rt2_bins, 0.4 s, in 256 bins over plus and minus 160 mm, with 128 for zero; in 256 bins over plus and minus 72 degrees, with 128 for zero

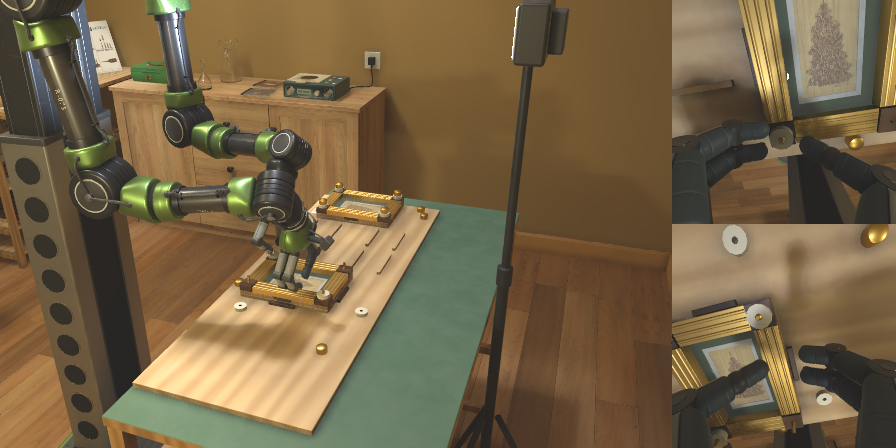R 502 -129 894, 0 0 -100, -24 -97 0, 27, tips 0 -23 130, 12 22 131, -12 22 131. L 395 20 883, 0 0 -100, -35 -94 0, 28, tips 0 23 130, 12 -22 131, -12 -22 131. Camera 888 -1212 1572, -25 87 -43, 96 27 -1

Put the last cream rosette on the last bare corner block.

0 73 115 117 127 128 103 199 128 128 128 128 128 128 128 128 128 198 88 130 128 128 168 199 128 128 128 128 128 128 128 128 128
